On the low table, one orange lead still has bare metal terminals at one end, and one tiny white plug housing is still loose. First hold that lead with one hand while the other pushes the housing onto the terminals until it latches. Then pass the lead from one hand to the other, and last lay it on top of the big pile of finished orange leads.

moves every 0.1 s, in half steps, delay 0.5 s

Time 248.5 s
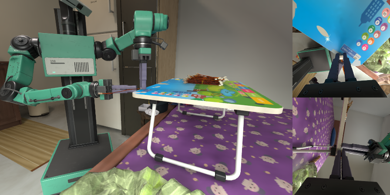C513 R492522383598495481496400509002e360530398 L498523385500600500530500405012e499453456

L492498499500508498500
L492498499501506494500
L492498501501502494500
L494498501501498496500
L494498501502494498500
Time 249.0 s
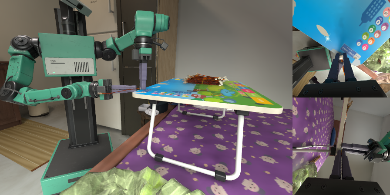C513 R492522383598495481496400509002e360531398 L498523385498600500529500404012e499453457

L492498501500494500500
L492498501499498504500
L492498501497502508500
hold
hold
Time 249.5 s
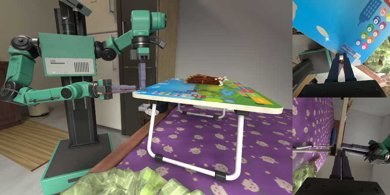C513 R492522383598495481496400509002e360531398 L498523385504600501529500404012e498452455

hold
L494500501500498502500
L496502501500496502500
L496502501499500504500
L496500501497504507500
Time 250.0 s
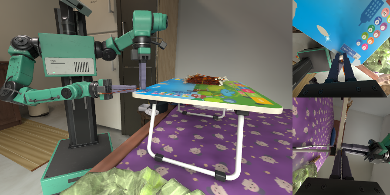C513 R492522383598494481496400509002e360531398 L498523385501600500529500404012e499452456

L496500501498506502500
L496500501501506496500
L494500501503502493500
L494498501501496496500
L496500501500496500500
L496500501499500504500
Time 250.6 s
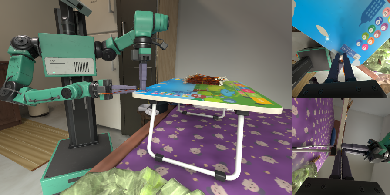C513 R492523383598495481496400509002e360531398 L498523385498600499529500404012e499453457

hold
hold
hold
hold
R501492504
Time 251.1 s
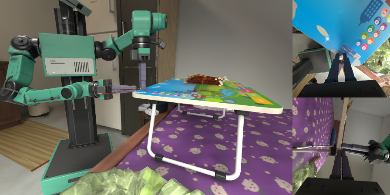C513 R492522383598495481496400509002e360531398 L498523384502600501529500404012e498452455

hold
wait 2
L494500501500496502500
L492500501500492502500
L494500501499498504500
L494500501497504507500
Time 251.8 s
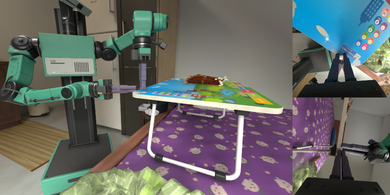C513 R492522383598495481497400509002e360531398 L498523385501600500529500404012e498452456

L496500501499508504500
L494500499500510500500
L494498499501506496500
L494498501501502492500
L494498501501496494500
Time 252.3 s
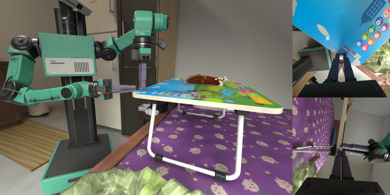C513 R492522383598495481496400509002e360531398 L498523385498600500530500405012e499453456

L494500501502492498500
L496500501500496502500
L496500501497500507500
hold
hold
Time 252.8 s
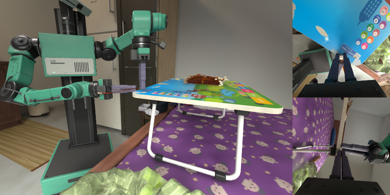C513 R492522383598495481496400509002e360531398 L497523384503600501527500404012e498452455

hold
R500496502 L494500501
R503498504
R503498504 L494502501
R501500504
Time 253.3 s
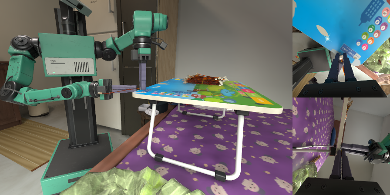C513 R492522383598495481496400509002e360531398 L498523385501600500529500404012e498452456

hold
hold
hold
L496500501
R500498502
L498500502
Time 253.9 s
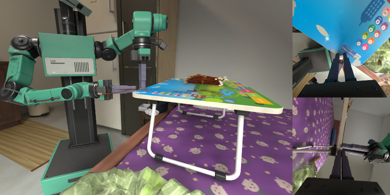C513 R492523383598494481496400509002e360531398 L497523385501600500529500404012e498452456

hold
R498498502
hold
hold
R498498500
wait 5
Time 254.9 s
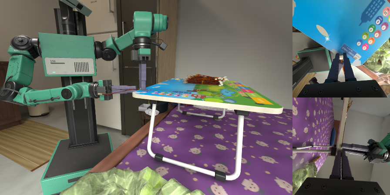C513 R492523383598494481496400509002e360531398 L498523385500600500529500404012e499452456

R498498500
hold
hold
hold
L498500502500500500510
L498500502500500500505
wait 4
L498500502500500500483
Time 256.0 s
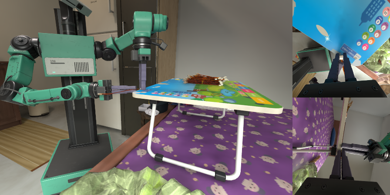C513 R491523383598494482496400509002e360530397 L498523385500600500529500404012e499452456

hold
hold
hold
hold
hold
L498498500
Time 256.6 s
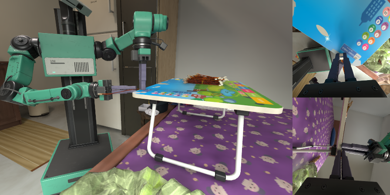C513 R491523383598494482496400509002e360530397 L498523385500600500529500404012e499452456

L496496499
L494496499
L492498499
L492498499
L494498499
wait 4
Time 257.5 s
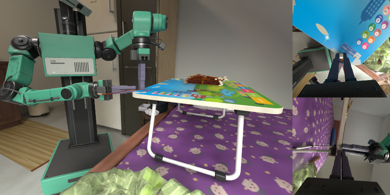C513 R492523383598494482496400509002e360530397 L496523384500600500529500404012e498452456

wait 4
L498500500500500500510
L498500500500500500505
hold
hold
L498498502
hold
hold
hold
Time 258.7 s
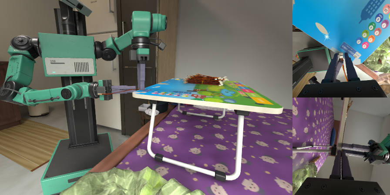C513 R492523383598494481496400509002e360530397 L496523384500600500529500404022e498452455

L500498502
L505496503
L509496505
L513498506
L515498506
L513498506
L509498505
L505498503
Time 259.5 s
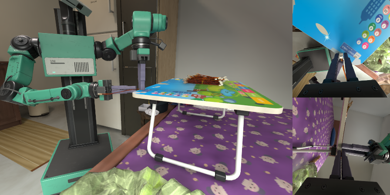C513 R492523383598494482496400509002e360530397 L497523384500600500529500404017e498452456

hold
hold
hold
hold
R498498502 L498496500
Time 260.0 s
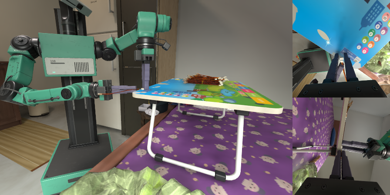C513 R492523383598494482496400509002e360530397 L501523386500600500529500404017e499453457

R500498502
R500498502
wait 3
L498498502500500500491
hold
hold
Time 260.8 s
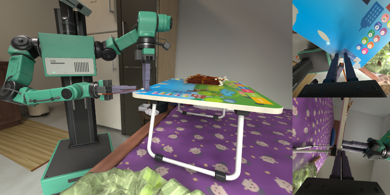C513 R492523383598494482496400509002e360530397 L501523386500600500529500404017e499453457

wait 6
R498496500 L498500500
hold
hold
hold
R498498502
hold
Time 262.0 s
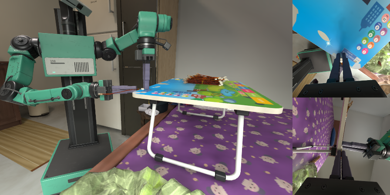C513 R492523383598494482496400509002e360530397 L501523386500600500529500404006e499453457

R500498502
L496496503
hold
L498498500
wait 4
L496498501
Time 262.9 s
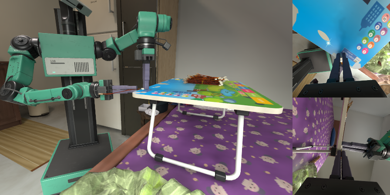C513 R492523383598494482496400509002e361530397 L501523386500600500529500404006e499453457

hold
L496498501
R500500502 L494498501
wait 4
L496496501
L496496501500496500500
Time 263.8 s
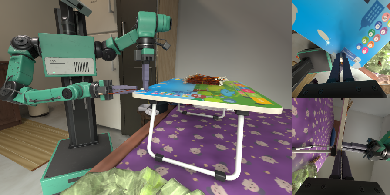C513 R492523383598494481496400509002e361530397 L500523386500600500529500404006e499453457

L494496501
L494498501500496500500
hold
R500496502
hold
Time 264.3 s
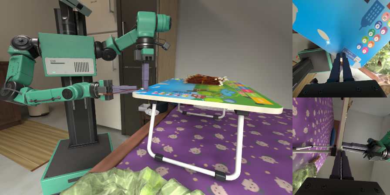C513 R492523383598494481496400509002e361530398 L500523386500600500530500404006e499453457

hold
hold
hold
hold
R503496504
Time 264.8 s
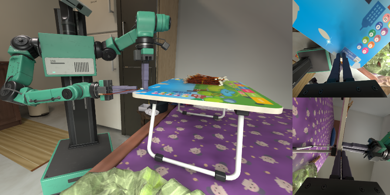C513 R492523383598494481496400509002e361530398 L500523386500600500532500405006e499452457

Re509502505
hold
R502496502
hold
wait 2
L496500501
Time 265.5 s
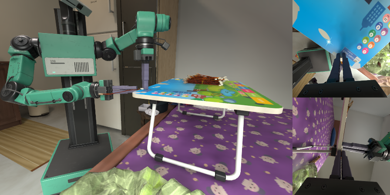C513 R492523383598495481496400509002e361531398 L500523386501600500532500405006e499452457

L496500501500502502500
hold
L496500501498502500500
hold
hold
hold
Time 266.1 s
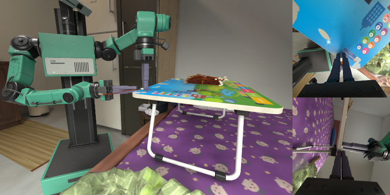C513 R492523383598494481496400509002e361531398 L500523386501600500532500405006e499452457

R498496502
hold
R498496500 L498498502
hold
hold
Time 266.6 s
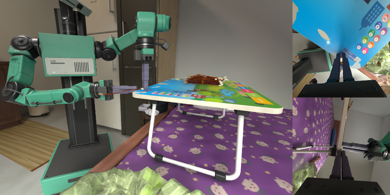C513 R492523383598494481496400509002e361531398 L500523386501600500530500405006e499453457

hold
hold
L500498500500502500500
hold
L500498502500502500500
hold
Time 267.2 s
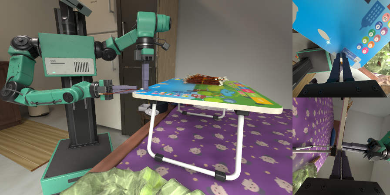C513 R492523383598494482496400509002e361531398 L500523386500600500530500405006e499453457

hold
hold
L498498500500500500516
hold
hold
hold
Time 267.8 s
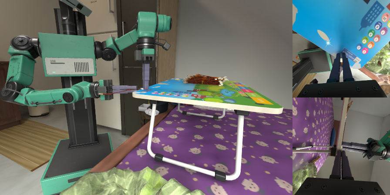C513 R492523383598494482496400509002e361531398 L501523386500600500529500404006e499453457

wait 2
R496498501 L497498505
R494498501 L497496507
R492498499 L497496507500494500500
R490498499 L497498505502488498500
R488498498 L490498501502490498500
R488498498 L484496498500496500500
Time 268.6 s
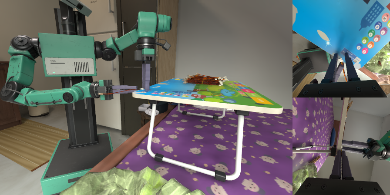C513 R492523383598494482496400509002e361531398 L501523386500600500529500404022e499453457

R490496499 L479498495
R494498499 L479498495
L485498496
R498498500 L492500497
hold
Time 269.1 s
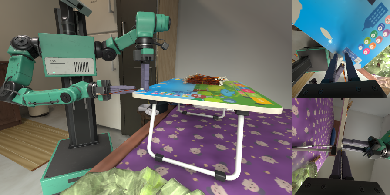C513 R490523383598494482496400509002e359531398 L499523386500600500535500406022e499452457

L496500501
hold
hold
L498500502
hold
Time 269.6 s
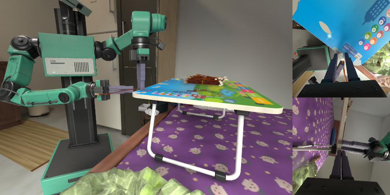C513 R489523382598494482496400509002e358531397 L496523385500600500535500406022e498451456

hold
hold
L500498502
hold
L498500502
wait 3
L498500502500500500478
hold
hold
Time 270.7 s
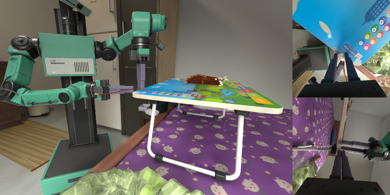C513 R489523382598494482496400509002e358531397 L496523385500600500535500406022e498451456

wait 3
L498496500
L498494500
R498498502 L498490500
R500496502 L498488500
R505496503 L501490496500506500500
R507498505 L504494489500512500500
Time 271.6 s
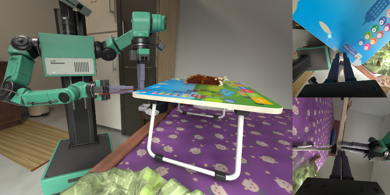C513 R489523382598494482496400509002e358531397 L496523385500600500535500406012e498452457

R509500505 L508498487
R508500503 L506500487
R507498503 L503502492
R505498503
R503500504
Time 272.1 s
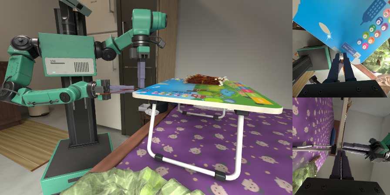C513 R490522383598494482496400509002e359531398 L497521384500600500532500405012e498451456

L498500502
hold
hold
hold
hold
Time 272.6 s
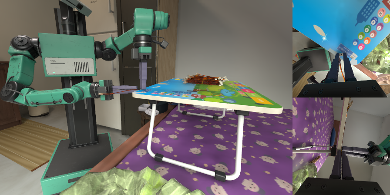C513 R493523383598494482496400509002e361531398 L498522382500600500530500405012e497451453

L498500500
L498502500
L498502500
L498504502
hold
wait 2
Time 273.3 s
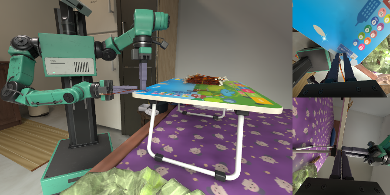C513 R493523384598494482496400509002e361531398 L498523382500600500530500405012e497451453

hold
L498506500
L498508500
hold
hold
hold
R500500500500500500509 L498508502
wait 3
R498500500
R496500501
R494500499500500500509
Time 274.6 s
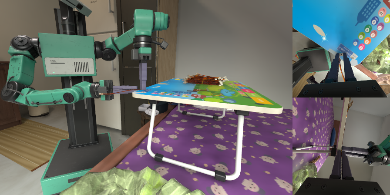C513 R493523384598494481496400509002e362531398 L498523382500600500530500405012e497451453

hold
R494498499
R493498497
hold
R494500499
hold
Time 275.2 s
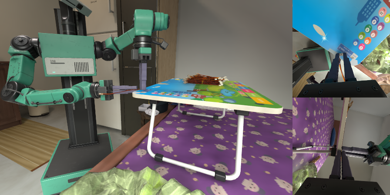C513 R492523384598494481496400509003e361531398 L498523382500600500530500405012e497451453

hold
hold
hold
R494498499
R493498497
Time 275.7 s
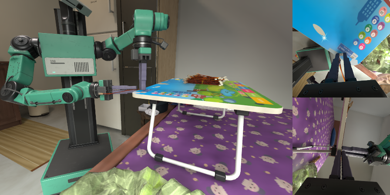C513 R492523384598494482496400509003e361531398 L498523382499600500530500405012e497451453

R493498497
L502508502
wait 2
R494500499
hold
R493500497
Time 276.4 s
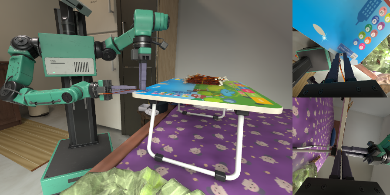C513 R491523383598495482496400509003e360531398 L498523382499600500530500405012e497451453

hold
hold
hold
R498500498500500500490
hold
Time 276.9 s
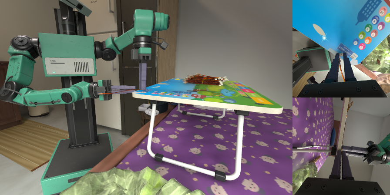C513 R491523383598494482496400509003e360531398 L498523382499600500530500405012e497451453

R500500500
hold
hold
hold
hold
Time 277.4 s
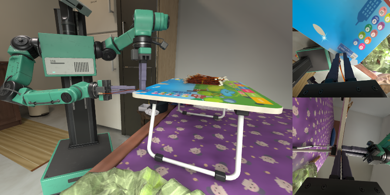C513 R491523383598494482496401509003e360530397 L498523382499600500530500405012e497451453

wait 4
L500504502
R500498500 L500500502
L500498502
L500494502
L498492502
L498492500
hold
hold
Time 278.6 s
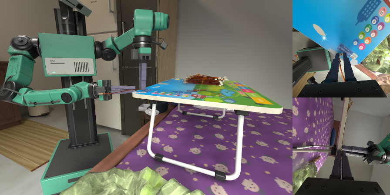C513 R491523383598494482496401509002e360531397 L498523382500600500530500405012e497451453

hold
hold
hold
Re505504509
hold
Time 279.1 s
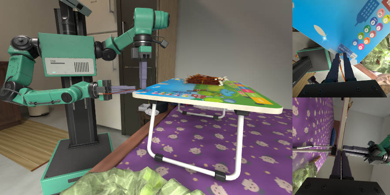C513 R491523383598494482496400509002e360531398 L498522382500600500530500405012e497451453

R497498496500502498500
R498496500e503494492
Re501484480
R498498500e501474464
Re501462451
Re504450447
Re508440446
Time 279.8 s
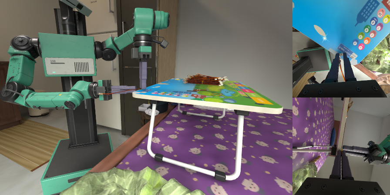C513 R491523383598494482496401509002e360531398 L498522382500600500530500405012e497451453

Re515436449
Re520434457
Re523430462
Re528426470
Re533424477
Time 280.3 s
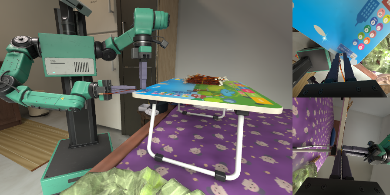C513 R491523383598494482496401509002e361523389 L498522382500600500530500405012e497451453

Re540424486
R498498502500502500500e536438495 L496498503500502500500
R496498503500506500500e522470501 L497498505500506500500
R495496505500510500500e507502503 L497496507500512500500
R491496505500518500500e503520506 L495496509500518500500
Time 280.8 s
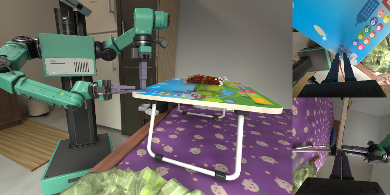C513 R491523383598494482496401509002e366504377 L498522382500600500530500405012e497451453

R487496508500524500500 L496496511500522500500
R487496510500524498500 L496496511500524500500
R487496508500524498500 L496494511500526500500
R487496508500526500500 L495496507500524500500
R489496508500526500500 L492498503500524500500
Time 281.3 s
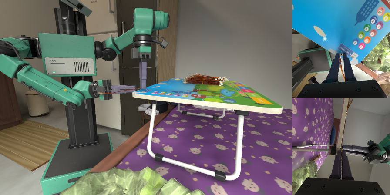C513 R491523384597494478496400509002e372492376 L498522383500600500525500403012e497451454

R489496508500524500500 L488500500500524500500e504508497
R487496508500524500500 L488500500500524500500
R487498508500524500500 L488500500500524500500
R489498506500524498500 L486500500500524500500
R489498508500526498500 L486502498498524498500
